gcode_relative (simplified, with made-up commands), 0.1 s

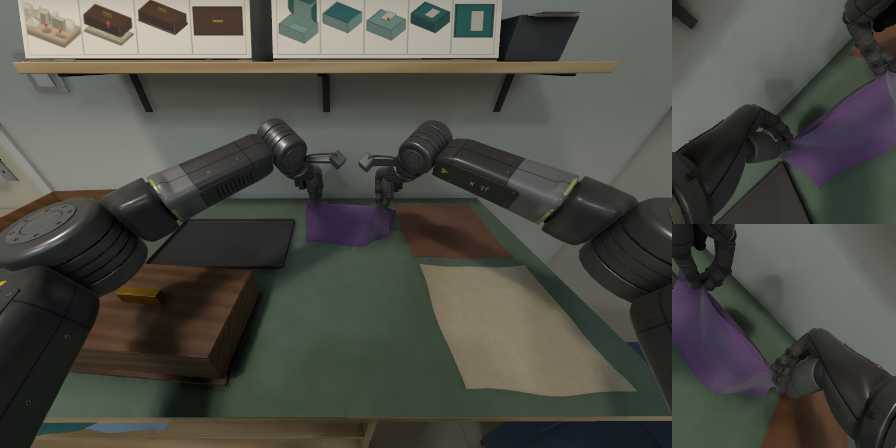R 699 -126 100, 9 -1 -100, 98 20 8, 0, tips 17 33 125, 26 47 125, 6 46 125, -10 43 56, -22 42 51. L 708 62 103, 10 0 -100, -97 21 -9, 0, tips 17 -46 125, 24 -61 125, 9 -59 126, -10 -43 56, -22 -41 51. Base. Head 0 26. Camera 178 0 411, 81 0 -59, 0 -100 0

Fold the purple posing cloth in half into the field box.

T1 G91 G1 X-4.5 Y1.5 Z8.5 A-0.2 B-1.7 C-0.1 S0.0
T2 G91 G1 X-5.1 Y1.3 Z8.9 A0.0 B-1.1 C0.0 S0.0
